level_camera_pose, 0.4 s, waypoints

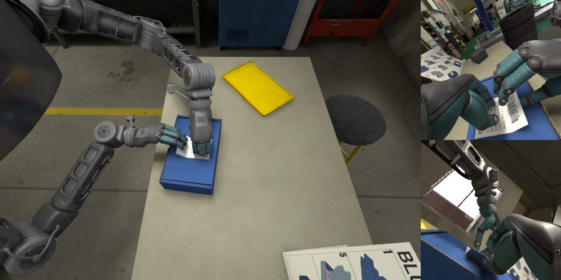R -105 555 312, 81 57 -10, 57 -82 -7, 26, tips 15 23 124, 21 64 125, 4 64 125, -12 64 122. L -54 573 306, -8 100 -5, -14 4 99, 16, tips 15 -32 124, 21 -64 125, 4 -63 125, -12 -65 122. Base. Camera 667, -2 87 50, 100 2 0
R474639328581557490557418493026t500500500i500500500m500500500r500500500 L486643327492600495486504599016t500500500i500500500m500500500r500500500 B500500500

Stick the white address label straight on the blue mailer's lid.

R469630327579561490560420493020t499506499m500499500r500501500 L486644327492600495486504599028t499508501m500493503
